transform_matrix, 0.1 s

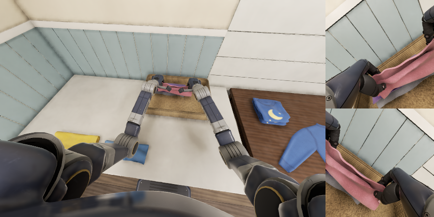R 696 -96 106, 41 9 -91, 91 7 41, 3, tips 17 34 124, 22 53 126, 4 53 125, -12 47 121, -27 49 109. L 698 100 107, 41 -10 -91, -91 6 -41, 5, tips 17 -32 125, 23 -52 126, 4 -52 125, -12 -48 121, -28 -49 109. Base. Head 8 55. Camera 106 10 663, 57 8 -82, 14 -99 0
right matrix: -0.103 0.908 0.406 0.696 0.993 0.074 0.087 -0.096 0.049 0.412 -0.910 0.106; gripper: 0.003; thumb: 0.017 0.034 0.124; index: 0.022 0.053 0.126; middle: 0.004 0.053 0.125; ring: -0.012 0.047 0.121; little: -0.027 0.049 0.109
left matrix: -0.094 -0.909 0.407 0.698 -0.993 0.059 -0.098 0.100 0.065 -0.413 -0.908 0.107; gripper: 0.005; thumb: 0.017 -0.032 0.125; index: 0.023 -0.052 0.126; middle: 0.004 -0.052 0.125; ring: -0.012 -0.048 0.121; little: -0.028 -0.049 0.109
base: 0.000 0.000 0.000
head: 0.139 0.958

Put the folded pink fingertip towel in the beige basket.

right matrix: -0.102 0.906 0.412 0.696 0.994 0.072 0.087 -0.096 0.049 0.418 -0.907 0.101; gripper: 0.000; thumb: 0.016 0.050 0.119; index: 0.020 0.040 0.122; middle: 0.004 0.050 0.124; ring: -0.013 0.048 0.122
left matrix: -0.095 -0.906 0.413 0.697 -0.993 0.059 -0.098 0.100 0.065 -0.420 -0.905 0.101; gripper: 0.000; thumb: 0.016 -0.048 0.120; index: 0.020 -0.040 0.121; middle: 0.004 -0.048 0.123; ring: -0.012 -0.046 0.121
head: 0.139 0.957
